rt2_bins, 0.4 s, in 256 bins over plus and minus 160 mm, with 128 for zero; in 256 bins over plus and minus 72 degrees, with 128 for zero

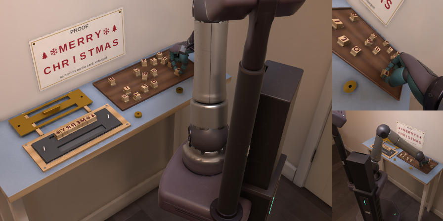R 318 -374 27, 0 0 -100, 95 -30 0, 4, tips 15 33 124, 16 61 125, 7 44 69, -10 40 61, -21 40 55. Base. Camera -205 874 1013, 31 -68 -66, -90 -43 2

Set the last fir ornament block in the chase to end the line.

0 128 128 142 128 128 128 255 128 128 128 128 128 128 128 128 125 128 129 125 127 128 126 128 128 128
